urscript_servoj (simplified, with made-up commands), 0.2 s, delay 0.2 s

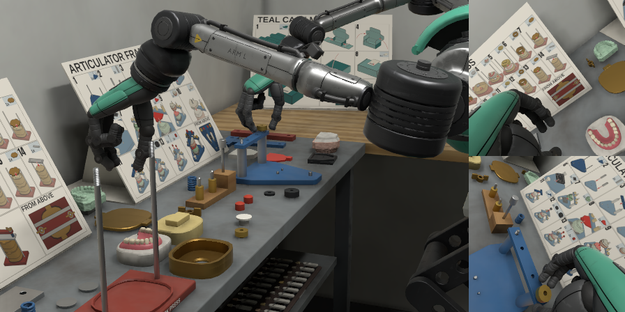R joints 130 56 -123 114 86 -41 24, 525 -141 99, 1 -2 -100, 80 60 0, 29, tips 15 25 124, 24 69 125, 6 69 125, -10 41 66, -21 38 59. L joints 85 87 -62 102 82 -67 16, 526 440 174, 0 0 -100, -100 1 0, 28, tips 15 -26 124, 23 -69 125, 6 -68 125, -10 -40 66, -21 -39 59. Torso joints 199. Base. Camera -33 1378 479, 37 -89 -27, -93 -38 -1
right: servoj([2.2621, 0.9695, -2.1552, 1.9950, 1.4967, -0.7211, 0.4166])
right: rq_move(179)
right: set_thumb([0.015, 0.025, 0.124])
right: set_index([0.024, 0.069, 0.125])
right: set_middle([0.006, 0.069, 0.125])
right: set_ring([-0.010, 0.041, 0.066])
right: set_little([-0.021, 0.038, 0.059])
left: servoj([1.4907, 1.5202, -1.0884, 1.7864, 1.4347, -1.1627, 0.2757])
left: rq_move(182)
left: set_thumb([0.015, -0.026, 0.124])
left: set_index([0.023, -0.069, 0.125])
left: set_middle([0.006, -0.068, 0.125])
left: set_ring([-0.010, -0.040, 0.066])
left: set_little([-0.021, -0.039, 0.059])
set_torso([0.199])
set_base([0.000, 0.000, 0.0000])

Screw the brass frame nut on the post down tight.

right: servoj([1.8776, 0.9517, -1.7256, 1.6957, 2.0392, -0.9987, -0.7364])
right: set_middle([0.006, 0.068, 0.125])
right: set_ring([-0.010, 0.041, 0.065])
right: set_little([-0.021, 0.039, 0.059])
left: servoj([1.4830, 1.5192, -1.0817, 1.7845, 1.4344, -1.1622, 0.2744])
left: rq_move(180)
left: set_ring([-0.010, -0.040, 0.065])
